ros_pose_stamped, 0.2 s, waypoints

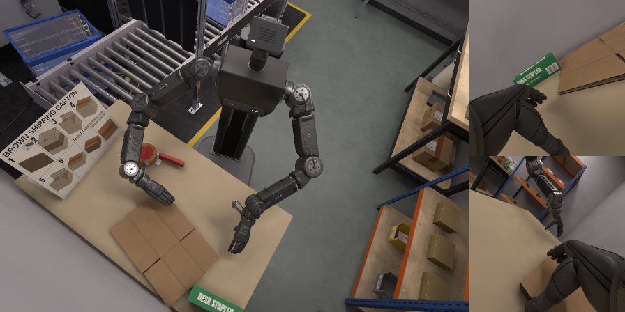R 541 -238 811, 11 36 -93, 24 89 38, 81, tips 13 -8 103, 18 89 104, 3 89 105, -10 90 102, -23 87 86. L 651 111 821, 17 -14 -98, -98 3 -17, 81, tips 13 11 103, 18 -89 104, 3 -90 105, -11 -90 102, -24 -88 86. Base. Camera 899 -40 1972, -50 5 -87, -21 96 18
right_pose: {position: {x: 0.5411, y: -0.2383, z: 0.8106}, orientation: {x: 0.131, y: 0.972, z: 0.191, w: 0.028}}
right_gripper: {position: 0.0806}
right_thumb: {thumb_x: 0.0132, thumb_y: -0.0081, thumb_z: 0.1028}
right_index: {index_x: 0.0178, index_y: 0.0889, index_z: 0.1043}
right_middle: {middle_x: 0.0030, middle_y: 0.0895, middle_z: 0.1052}
right_ring: {ring_x: -0.0104, ring_y: 0.0897, ring_z: 0.1020}
right_little: {little_x: -0.0234, little_y: 0.0872, little_z: 0.0861}
left_pose: {position: {x: 0.6509, y: 0.1110, z: 0.8212}, orientation: {x: -0.689, y: 0.717, z: -0.108, w: 0.012}}
left_gripper: {position: 0.0806}
left_thumb: {thumb_x: 0.0127, thumb_y: 0.0105, thumb_z: 0.1032}
left_index: {index_x: 0.0177, index_y: -0.0891, index_z: 0.1042}
left_middle: {middle_x: 0.0033, middle_y: -0.0896, middle_z: 0.1052}
left_ring: {ring_x: -0.0105, ring_y: -0.0901, ring_z: 0.1021}
left_little: {little_x: -0.0236, little_y: -0.0879, little_z: 0.0857}
base: {forward: 0.0000, left: 0.0000, turn_left: 0.000}

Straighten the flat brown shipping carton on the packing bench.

right_pose: {position: {x: 0.5411, y: -0.2380, z: 0.8109}, orientation: {x: 0.131, y: 0.972, z: 0.192, w: 0.029}}
right_thumb: {thumb_x: 0.0109, thumb_y: -0.0052, thumb_z: 0.1032}
right_index: {index_x: 0.0178, index_y: 0.0891, index_z: 0.1045}
right_middle: {middle_x: 0.0030, middle_y: 0.0896, middle_z: 0.1052}
right_ring: {ring_x: -0.0104, ring_y: 0.0897, ring_z: 0.1019}
right_little: {little_x: -0.0237, little_y: 0.0880, little_z: 0.0859}
left_pose: {position: {x: 0.6927, y: 0.0945, z: 0.8170}, orientation: {x: -0.693, y: 0.720, z: -0.015, w: 0.029}}
left_thumb: {thumb_x: 0.0122, thumb_y: 0.0108, thumb_z: 0.1027}
left_index: {index_x: 0.0178, index_y: -0.0890, index_z: 0.1043}
left_middle: {middle_x: 0.0033, middle_y: -0.0895, middle_z: 0.1053}
